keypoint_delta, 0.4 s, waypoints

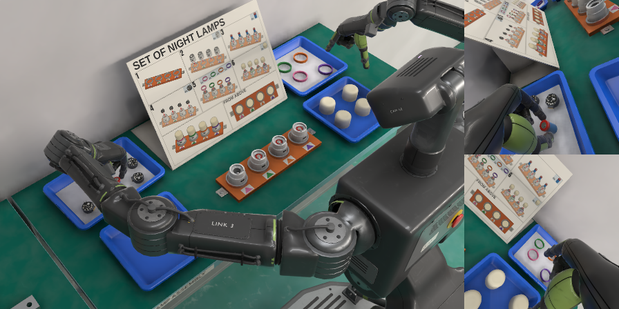R 312 935 1191, 0 100 0, -78 1 62, 72, tips 15 -12 123, 15 106 124, 6 43 74, -10 40 66, -21 39 60. L -282 1066 870, 0 100 -1, -55 -1 -84, 11, tips 15 -28 124, 16 -64 125, 6 -44 74, -10 -40 66, -22 -39 60. Base. Camera 1106, 0 75 67, 100 0 0

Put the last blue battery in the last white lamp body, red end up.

R500500500497500503504500497t500500500i500500500m500500500r500500500l500499500 L499495500507501509495501491t500495500i500506500m500500499r500500500l500500500 B500500500
